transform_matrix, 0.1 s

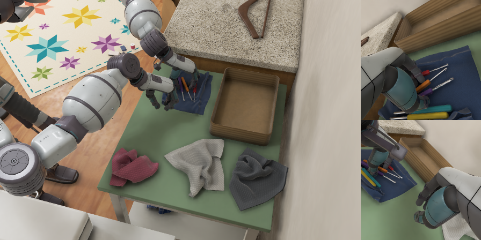R 718 16 106, 1 0 -100, 93 37 1, 13, tips 22 41 153, 30 75 154, 6 75 154. L 758 221 21, 0 0 -100, -93 -37 0, 36, tips 22 -30 154, 30 -86 155, 6 -86 155. Camera 1004 -855 1079, -16 63 -76, 97 23 -1
right matrix: -0.373 0.928 0.006 0.718 0.928 0.373 0.004 0.016 0.002 0.007 -1.000 0.106; gripper: 0.013; thumb: 0.022 0.041 0.153; index: 0.030 0.075 0.154; middle: 0.006 0.075 0.154
left matrix: 0.368 -0.930 0.001 0.758 -0.930 -0.368 -0.002 0.221 0.003 0.000 -1.000 0.021; gripper: 0.036; thumb: 0.022 -0.030 0.154; index: 0.030 -0.086 0.155; middle: 0.006 -0.086 0.155

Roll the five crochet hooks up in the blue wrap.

right matrix: -0.373 0.928 0.006 0.718 0.928 0.373 0.004 0.017 0.002 0.007 -1.000 0.106; thumb: 0.022 0.042 0.153; index: 0.029 0.075 0.154; middle: 0.006 0.074 0.154
left gripper: 0.026; thumb: 0.022 -0.036 0.154; index: 0.030 -0.080 0.155; middle: 0.006 -0.080 0.155
